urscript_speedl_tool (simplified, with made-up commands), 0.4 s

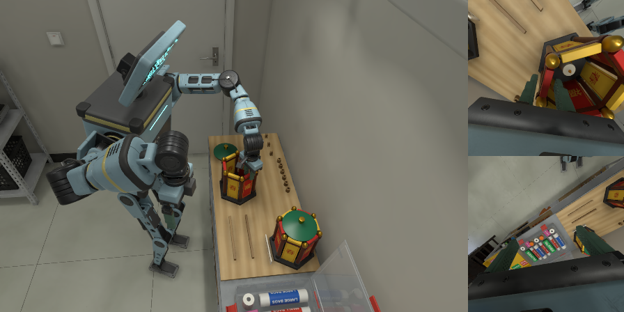R -116 681 467, 0 100 0, 25 0 97, 110. L 119 1071 920, 0 100 1, -60 -1 80, 32. Base. Camera 1273, 3 72 70, 100 -4 0

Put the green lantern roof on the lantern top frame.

right: speedl(in_tool([0.000, 0.000, 0.000, 0.00, 0.00, 0.00]), a=5)
right: rq_move(0)
left: speedl(in_tool([-0.012, 0.043, -0.106, 0.00, 0.00, 0.00]), a=5)
left: rq_move(158)
set_base([0.000, 0.000, 0.000])
